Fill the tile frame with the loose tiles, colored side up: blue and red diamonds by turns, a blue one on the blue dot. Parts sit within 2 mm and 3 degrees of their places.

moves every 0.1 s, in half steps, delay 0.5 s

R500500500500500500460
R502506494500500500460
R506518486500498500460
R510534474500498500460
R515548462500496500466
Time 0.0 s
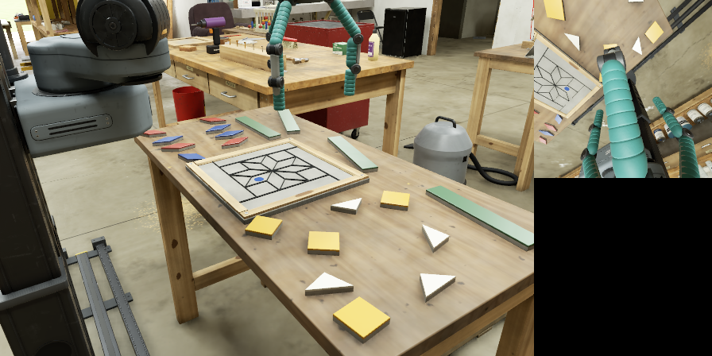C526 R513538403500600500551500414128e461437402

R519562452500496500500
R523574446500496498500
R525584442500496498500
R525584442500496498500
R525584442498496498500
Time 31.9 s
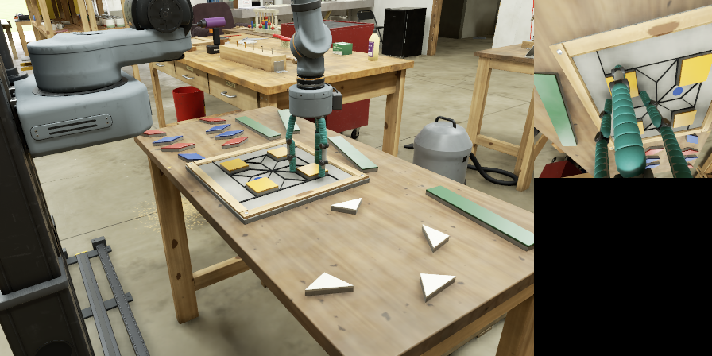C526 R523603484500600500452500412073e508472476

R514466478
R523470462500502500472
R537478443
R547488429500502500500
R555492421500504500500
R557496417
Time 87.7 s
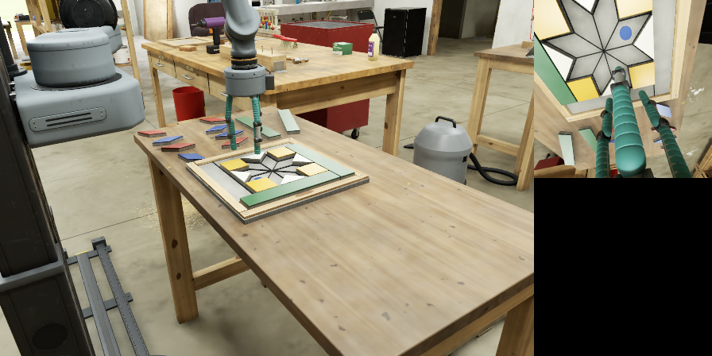C526 R483594506500600500452500413068e464465495

B500558500
B499554499
B499547499
B500539500
B500531500
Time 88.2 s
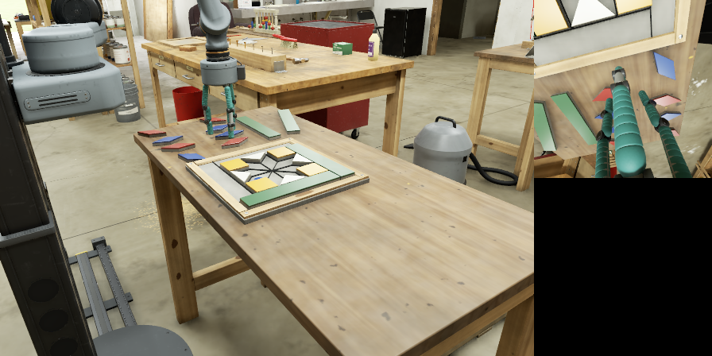C526 R464594538500600500451500413068e444465527

B499524500
B500515500
B500507500
hold
hold
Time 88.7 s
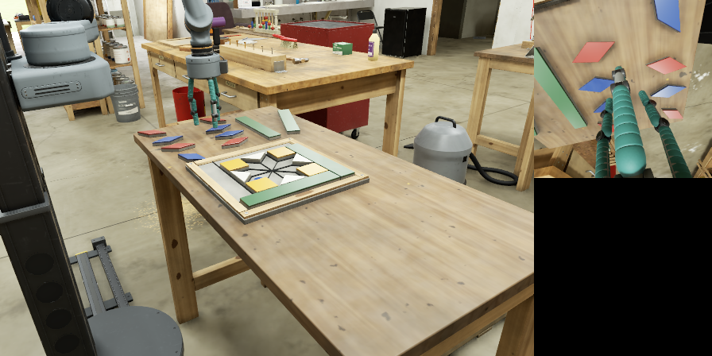C526 R451594560500600499451500413068e431465550

hold
hold
hold
hold
hold
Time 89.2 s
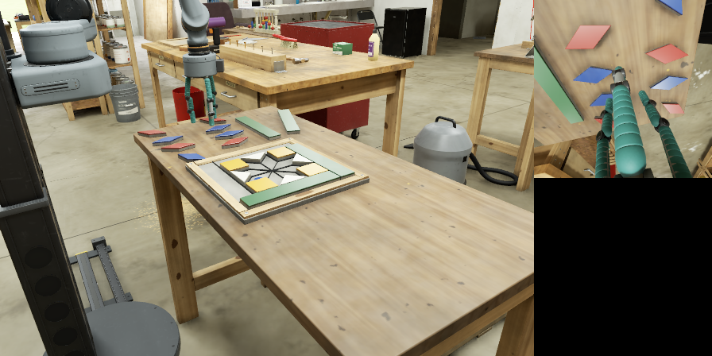C526 R448594564500600500451500413068e427465557

R510502506500492500507
R524504514500484500500
R540504521500476500500
R554504527500470500500
R567502533500466500500
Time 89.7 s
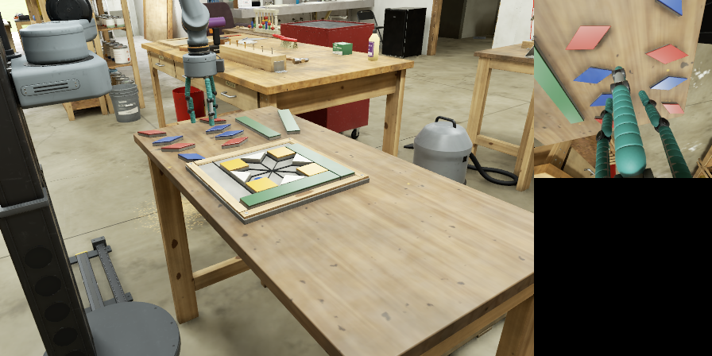C526 R448594564500600500451500413068e427465556

R573502537502464500500
R575502539502464500500
R575500539502466498500
R575500539500466498500
R575500537500466500500
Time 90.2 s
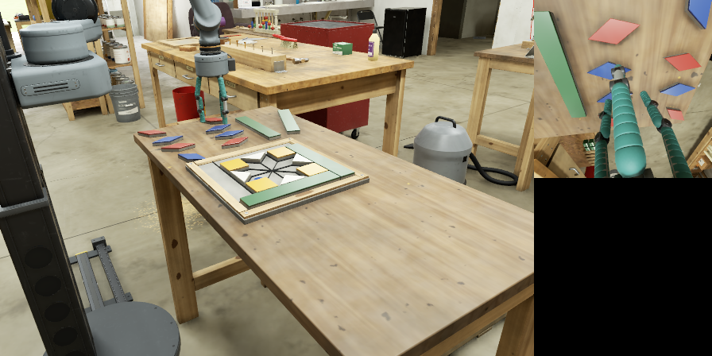C526 R458594569500600499470499405075e431468559

R575500537502466500500
R577500539502464498500
R575500539502464498500
R575500539502466498500
R573504537502466498500
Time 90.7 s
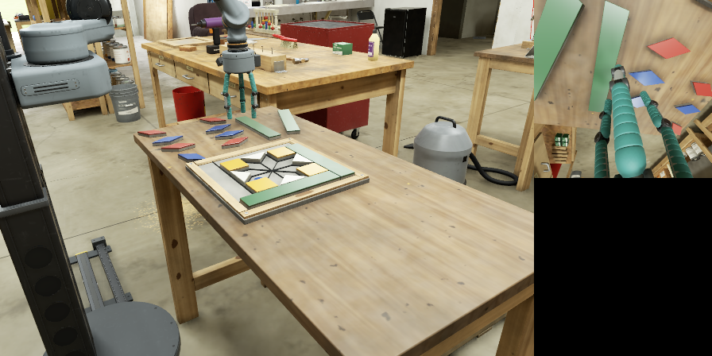C526 R477595580500600499503499400075e442475563

R569508535502466498500
R562512531502468498500
R550516527502470500500
R536520519502478500500
R522520512502486498500
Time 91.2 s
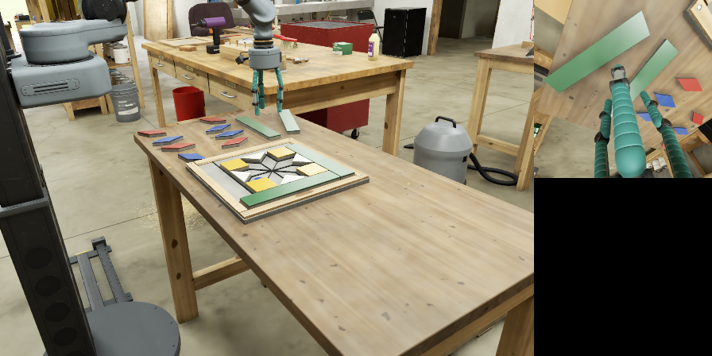C526 R497595591500600499535499406075e455486566

R512516508
R504508506502498498500
R502504502
hold
hold
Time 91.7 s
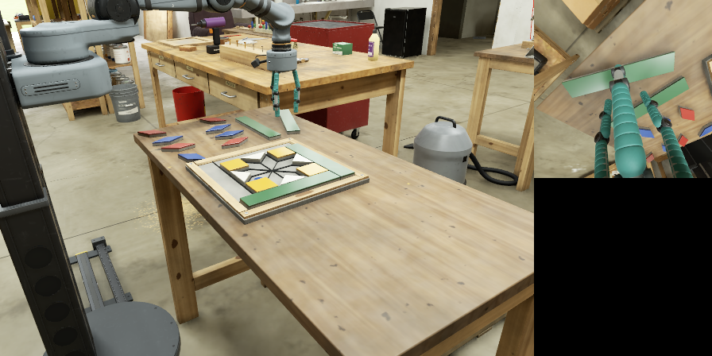C526 R510599597499600499558500418075e464505566

hold
R502508500
R504518500
R504522500
R502518500500502498483
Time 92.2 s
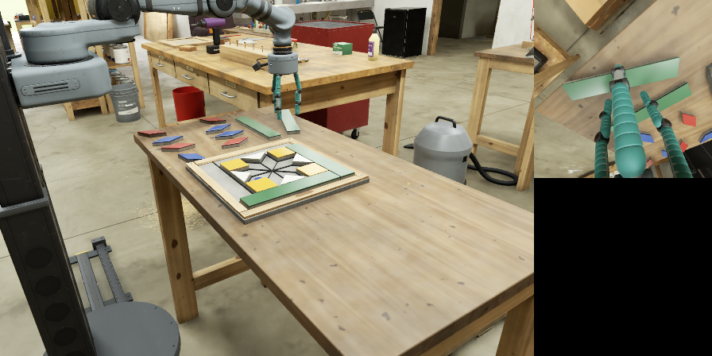C526 R511601598500600500560500420075e465508566

R500510500
R498504502500500500500
hold
hold
hold
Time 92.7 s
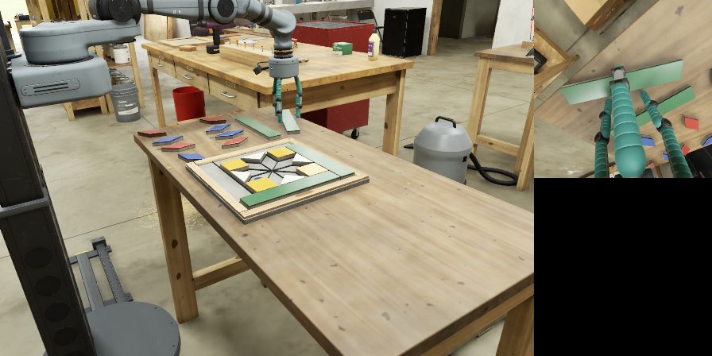C526 R511604598501600500559500420075e465512565

R500480498
R498458492500504500500
R494446476500512500500
R483448456500522500500
R477460434500532500500e480416480
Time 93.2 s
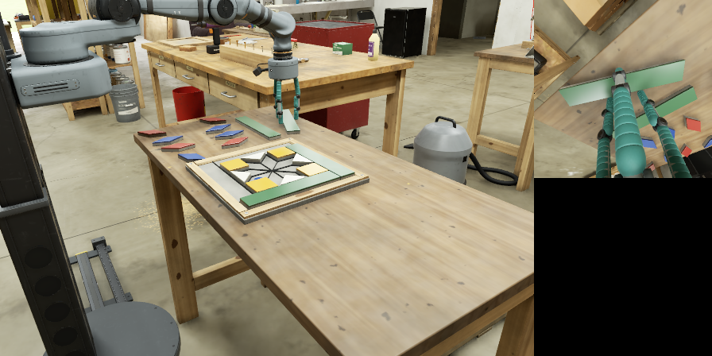C526 R511605598501600500559499419062e465513565

R471474418500536502500e478426468
R465488407498536502500e481440462
R464492401498538502500
R464496401498538502500
R464498401498538502500
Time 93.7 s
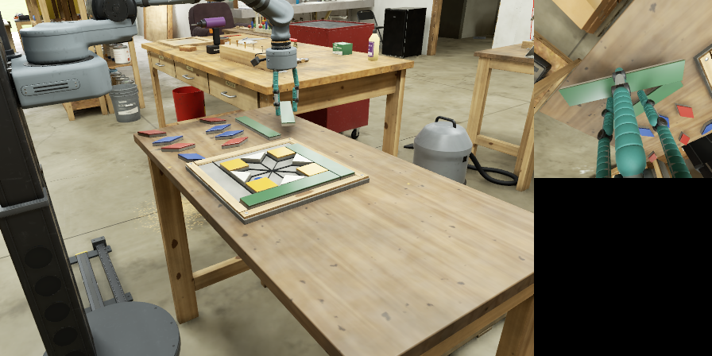C526 R509595591501600501549500413062e464497564

R464500401498538502500
R464498401498538502500
R464498401498538502500
R466498403498536502500
R469500406500536502500
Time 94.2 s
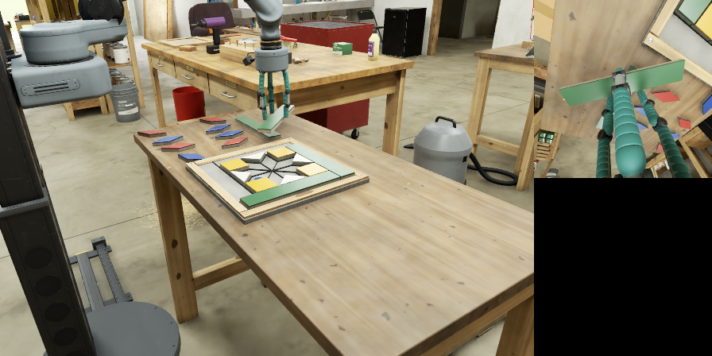C526 R501592566501600501516501401062e458481553

R469502410500536502500
R473504422498536502500
R479506438498532500500
R485508458498524500500
R490510474498516500500
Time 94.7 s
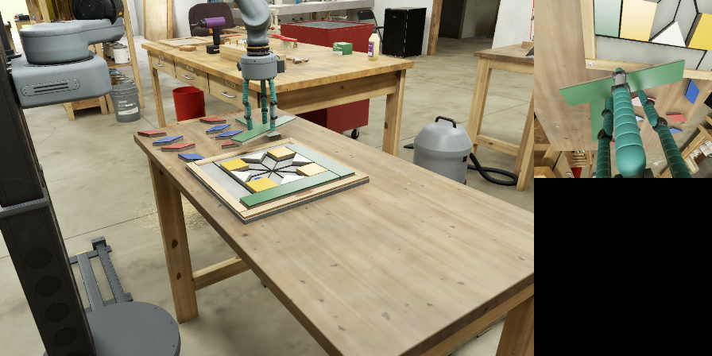C526 R492592539501600500480500402062e455473538

R496510488
R498510496500502500500
R500508500
R502506500
hold
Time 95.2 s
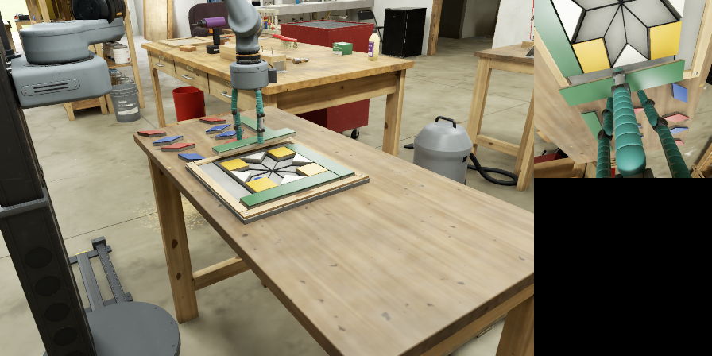C526 R487595522500600500453500412062e454471526

hold
hold
R500500500
R504502502
R506504502
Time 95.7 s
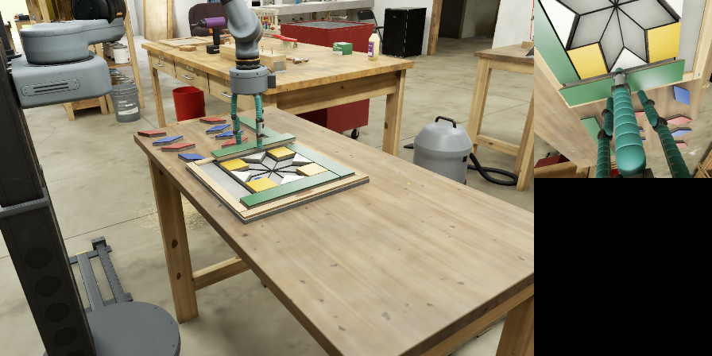C526 R487597521500600500451500413062e455473525

R502506500
R500508498
R500506498
R500506500
R500506500
R498506500
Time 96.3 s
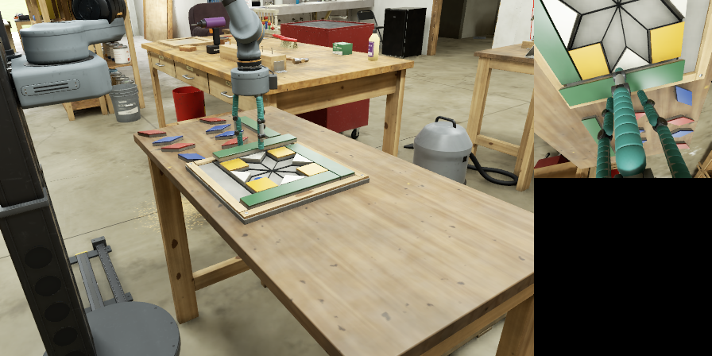C526 R487598522500600500452500413062e456474525

hold
R500500500500500500510
R500500500500498500506
hold
hold
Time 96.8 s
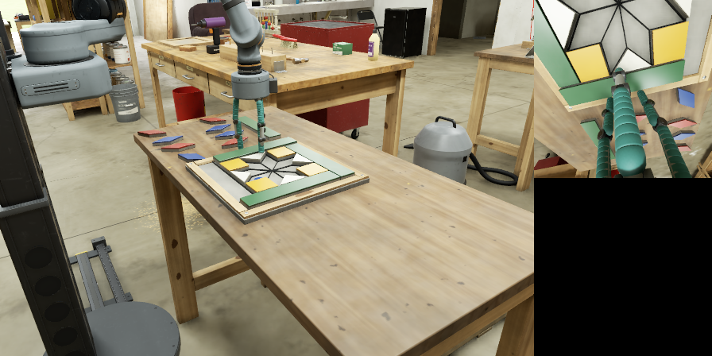C526 R487601521500600500452500413062e457476525

R500500500
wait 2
R500488502
R500478510
R500476528500494500500
R501478550500486502507
R503484576500480502500
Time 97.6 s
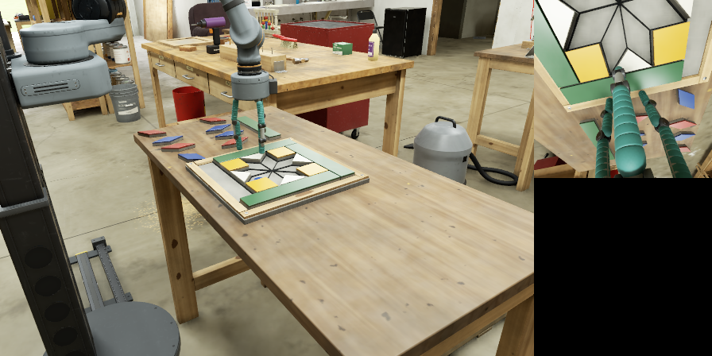C526 R487601521500600500452500412068e457476525

R503490596500478500500
R504494606500478500500
R504496610500478500500
R504498612500478500500
R504502612502476500500
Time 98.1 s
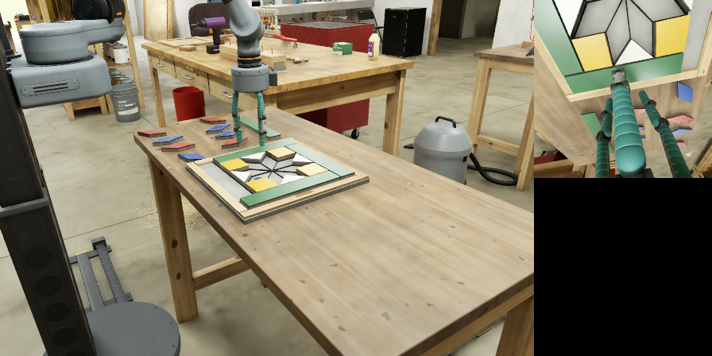C526 R487596527500600500456500410068e455473529

R504504608502476500500
R506506604502478498500e489528560
R503512590502480498500e491532552
R501518572502480500500
R503520548502484500500
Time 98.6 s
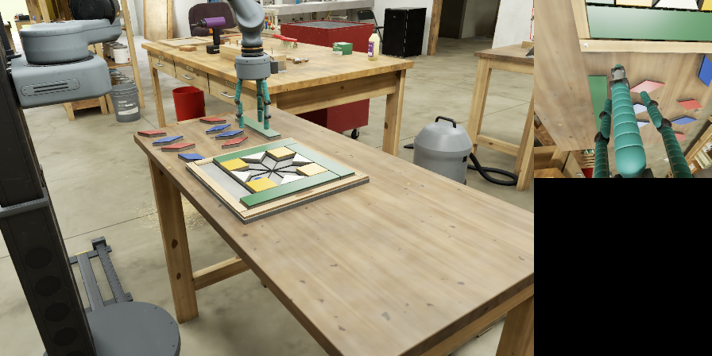C526 R488594555500600499476499403075e452474548

R504520530502490500500
R502514514
R500508504
R500504500
hold
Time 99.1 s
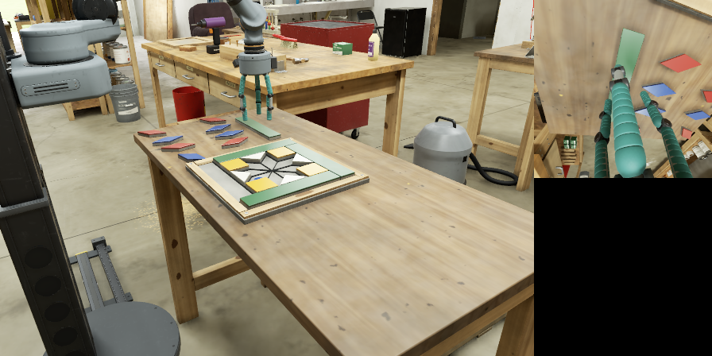C526 R488597581499600499496499400075e451482563

hold
hold
R500510500
R500520502500502498500
R500522502
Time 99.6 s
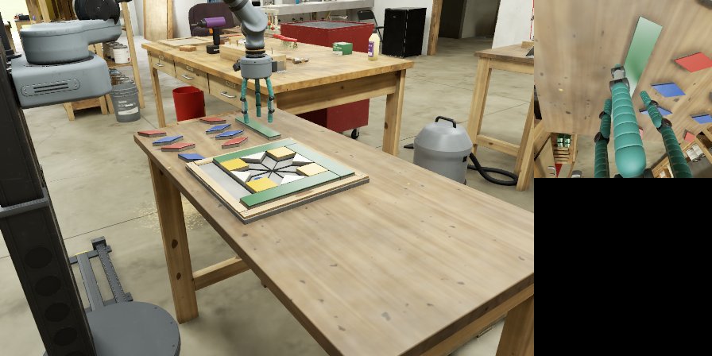C526 R488601585499600500501500400075e451486565

R500516500500500500482
R500508500
R500504500
R500502500
hold
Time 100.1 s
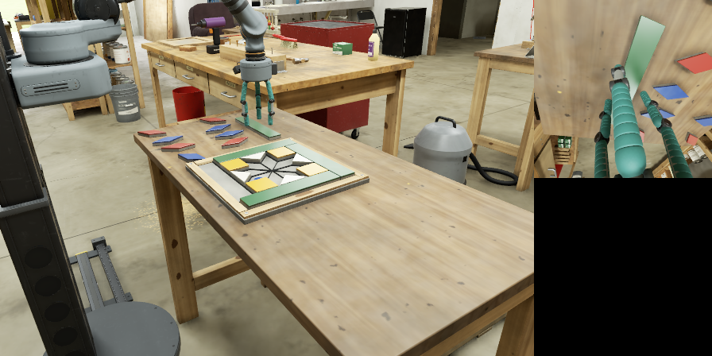C526 R488603585500600500500500400075e452487566

hold
hold
hold
hold
R500478498
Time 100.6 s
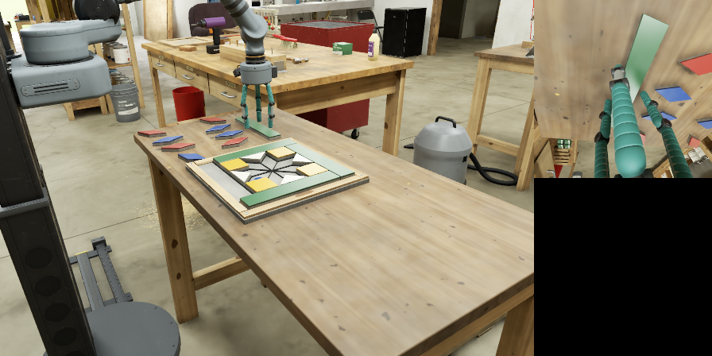C526 R489605585500600500500500400075e452489566

R498458492
R496448474
R491452452
R489464430
R485476412
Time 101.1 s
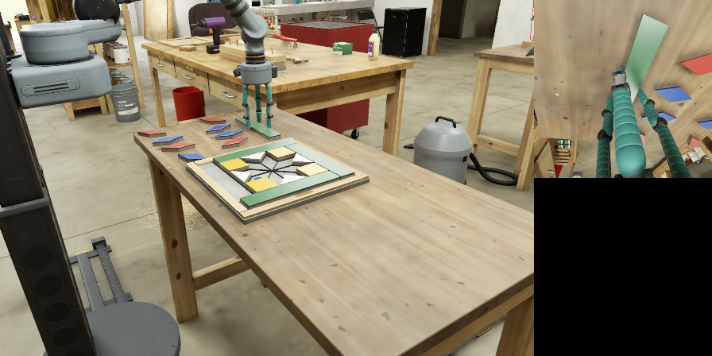C526 R488605585500600500500500400062e452489566

R482486400
R480492396
R480496392
R480498396
R480498394e501488434
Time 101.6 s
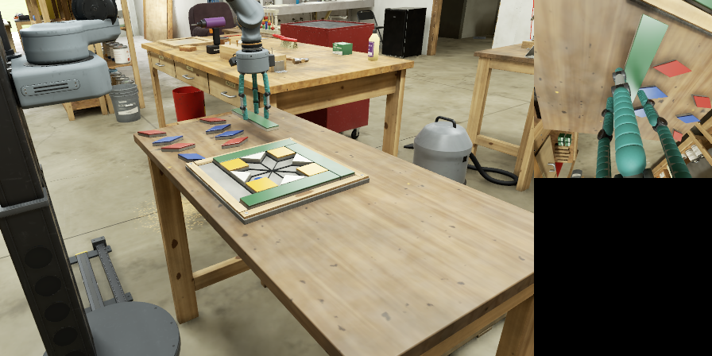C526 R487594573501600501500501400062e449477559

R480498394498498502500e501488434
R480498396e501492434
R482498396
R482500394
R482498394
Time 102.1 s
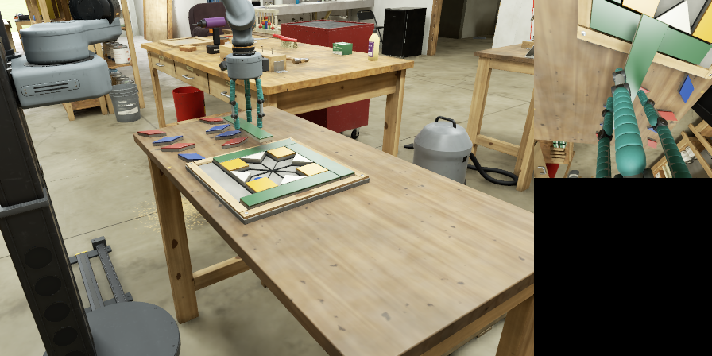C526 R482593545500600501500501400062e450469542

R480498394
R482498396
R482500400
R483500406
R485504416
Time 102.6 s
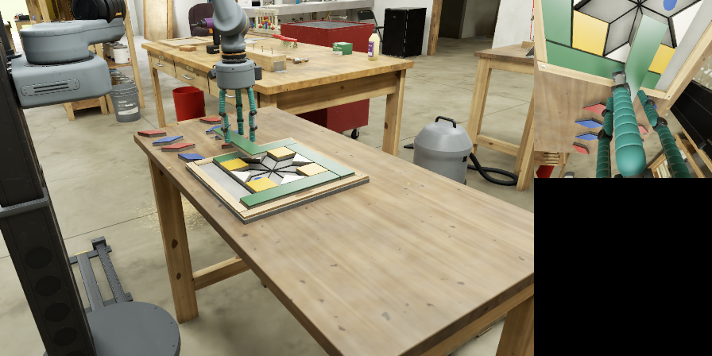C526 R478593516500600500502500400062e450467523

R487506432
R491508454
R496508472
R498510488
R500510496
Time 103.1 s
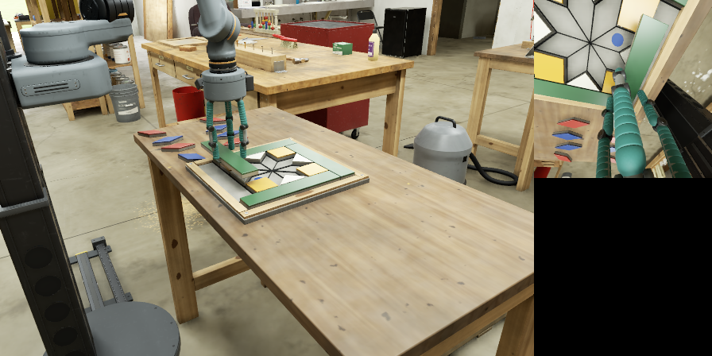C526 R473593489500600501501501400062e450466503

R500508500
R500504500
R500502500
hold
hold
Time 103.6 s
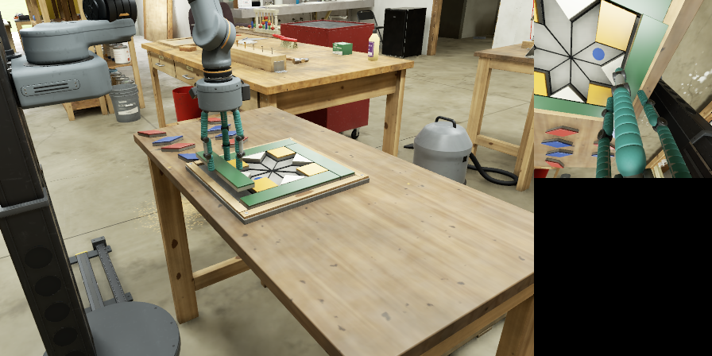C526 R472596480500600500501500400062e451469494

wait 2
R500502500
R500506500
R502506500
R502506500
R500506500
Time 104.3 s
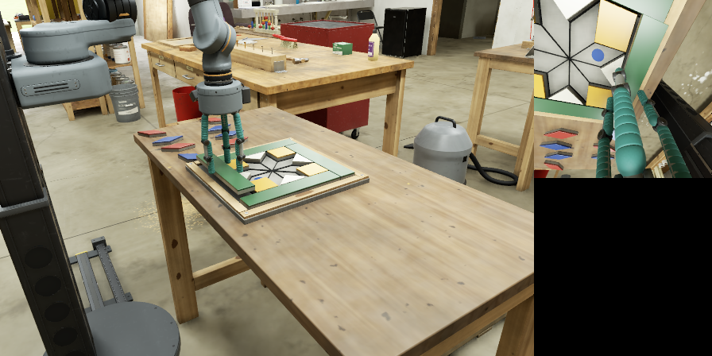C526 R472597480500600500501500400062e451470493

R498506500
R498506500
R500504500
R500502500
R500502500500498500510
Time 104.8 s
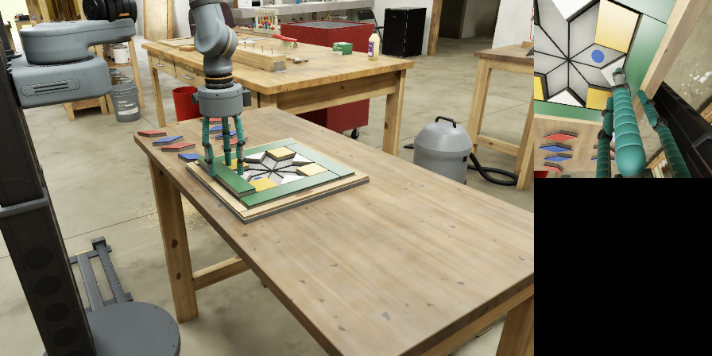C526 R472599480500600500501500400062e452471493

R500500500500498500506
R500500500500500500500
hold
hold
hold
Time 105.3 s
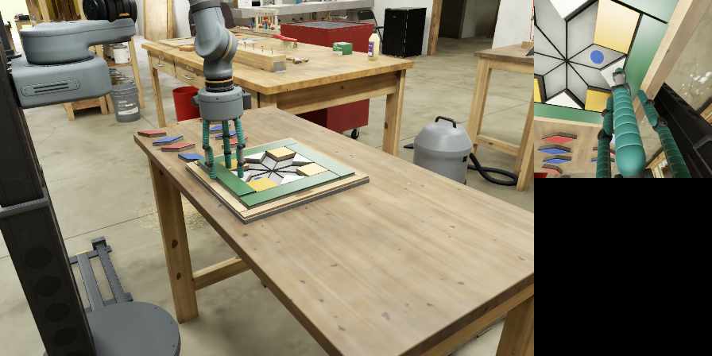C526 R472601480500600500501500400062e453473492

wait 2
R498488502
R494476508
R484472522500496500500
R473478538500490500492
R459484561500488500500
R449488575500486500500
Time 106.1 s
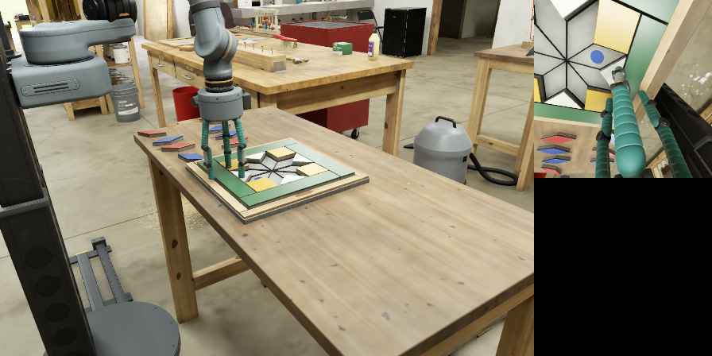C526 R472601480500600500502500400068e453473492

R441492583500484502500
R437496587500484502500
R437500589500484502500
R437500589502486502500
R439500587502486500500
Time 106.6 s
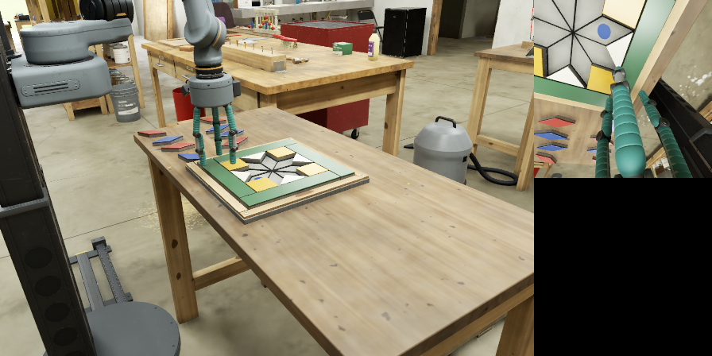C526 R465595490501600500509500400068e448466499

R439500589500484500500
R437500589500484502500
R435500589502484502500
R437500587502486500500
R437500587502486500500
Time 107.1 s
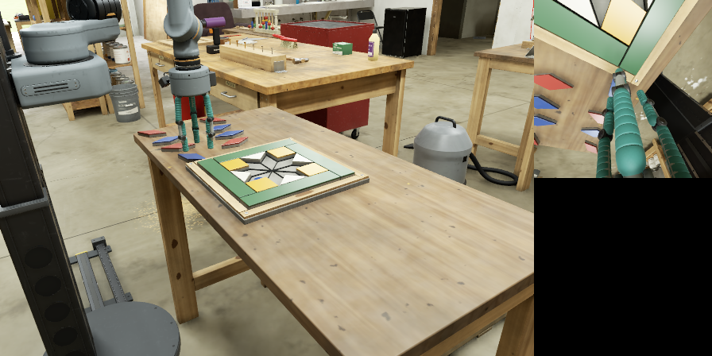C526 R448594513500600500523500403060e440462514

R441504585500484502500
R445508579500484502500
R453512569502486500500
R461516555502488500500
R473520538502490500500
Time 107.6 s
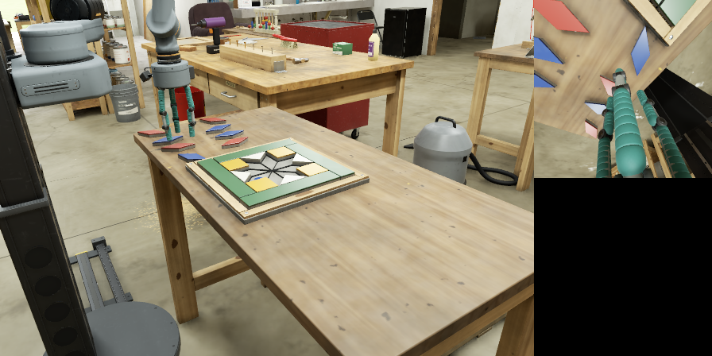C526 R431594537501600500537500407060e431461534

R484520524502492500500
R494516510
R498508502
R500504500
hold
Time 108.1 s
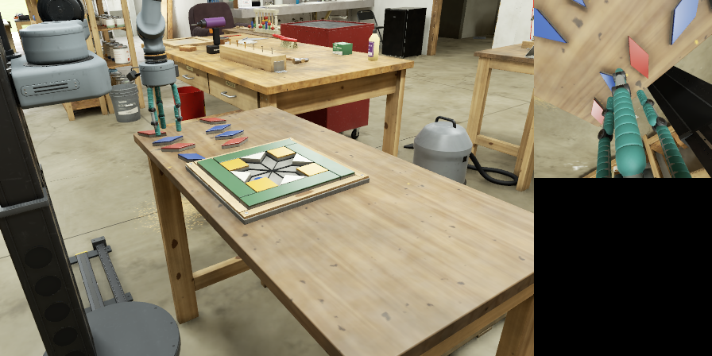C526 R417597555500600499548499413060e421464555

R502500500
hold
hold
R504510500500496502500
R508520500500492502500
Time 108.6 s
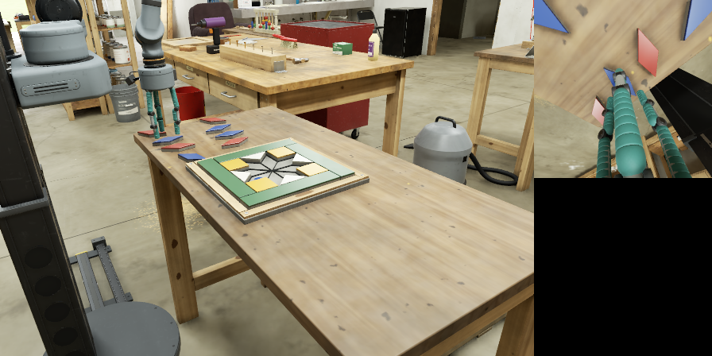C526 R416600557500600500551500414060e420467559

R506522502500494500500e504522498
R502516500500498500483
R498508500
R502504500
hold
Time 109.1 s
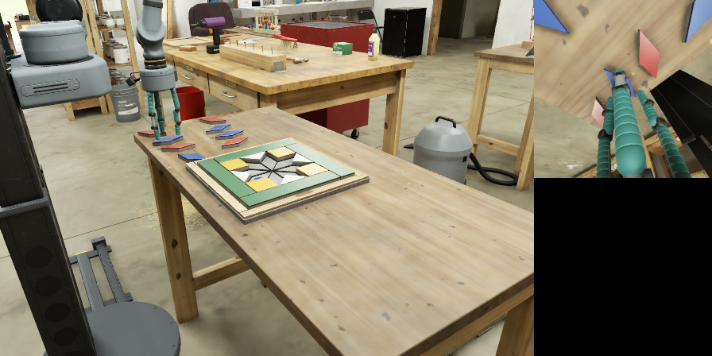C526 R416602557500600500553500415060e421468559

hold
R502480498500500498500
R506458494
R518450480500496500500
R533454463500494500500
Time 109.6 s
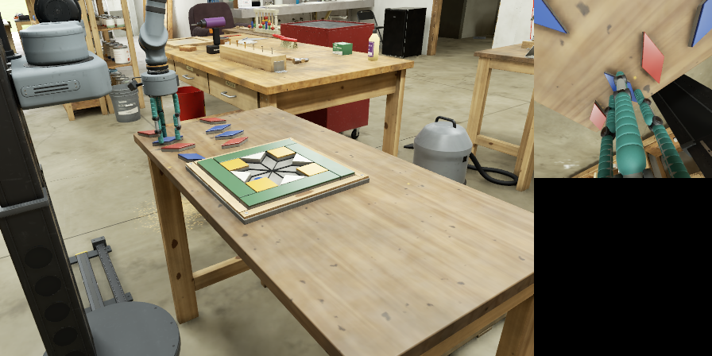C526 R417605558499600500554500416047e423472559

R551466445500492500500
R563478431500492502500
R569490423500492502500
R571496421498490500500
R575498421498490498500
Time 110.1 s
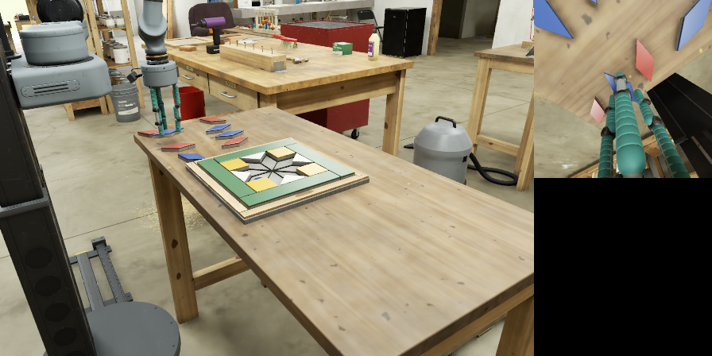C526 R420596555500600500556500417047e420464556

R575498421498490498500
R577498421500492500500
R579498419500492500500
R579500419500490498500e577500423
R573500419500490498500e579500421
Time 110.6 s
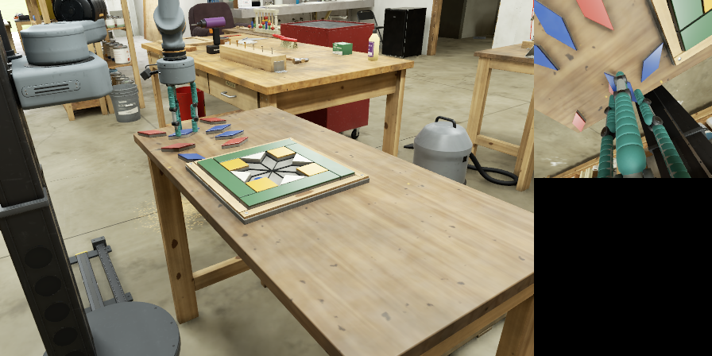C526 R437592535499600500563501422047e431459537

R569500423500490498500e575500421
R565500429500492498500e565498427
R551500443500494498500e551500439
R529502464e533500459
R520500476500498498500e522502472
